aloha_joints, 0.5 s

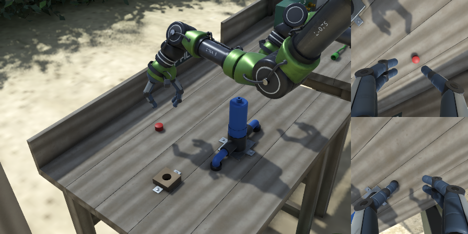R joints -22 4 100 29 -76 132, 484 -4 129, 0 0 -100, -34 -94 0, 54, tips 0 -36 146, 12 34 147, -12 35 147. L joints 3 25 69 -35 -73 -119, 652 310 120, -1 0 -100, 50 87 0, 49, tips 0 33 146, 12 -32 146, -12 -32 146. Torso joints 760. Camera -215 913 847, 64 -48 -60, -63 -78 -6
[0.050, 0.435, 1.209, -0.603, -1.282, -2.077, 0.39, 0.000, 0.033, 0.146, 0.012, -0.032, 0.146, -0.012, -0.032, 0.146, -0.381, 0.071, 1.737, 0.513, -1.330, 2.299, 0.43, 0.000, -0.036, 0.146, 0.012, 0.034, 0.147, -0.012, 0.035, 0.147, 0.760]

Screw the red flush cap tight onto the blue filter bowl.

[0.082, 0.555, 0.817, -0.632, -0.977, -2.020, 0.39, 0.000, 0.034, 0.146, 0.012, -0.033, 0.146, -0.012, -0.033, 0.146, -0.381, 0.070, 1.739, 0.513, -1.330, 2.300, 0.43, 0.000, -0.036, 0.146, 0.012, 0.035, 0.147, -0.012, 0.035, 0.147, 0.760]
